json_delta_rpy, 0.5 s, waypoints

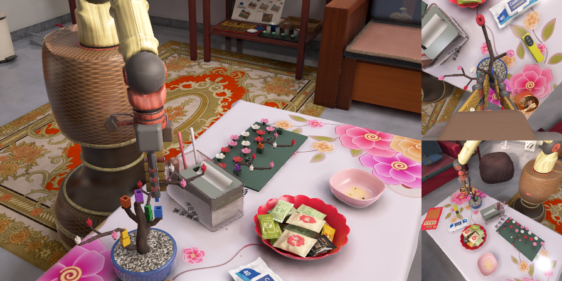R 570 -467 248, 0 1 -100, 53 -85 0, 12. Base. Camera 1082 -1112 855, -42 75 -51, 87 49 -1

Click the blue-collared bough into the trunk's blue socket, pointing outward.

{"arm": {"position": {"x": -1.4, "y": 2.0, "z": -30.9}, "rotation": {"roll": -1.1, "pitch": 0.2, "yaw": 0.0}, "grip": 0.00}, "base": {"forward": -0.1, "left": 0.1, "turn_left": 0.0}}
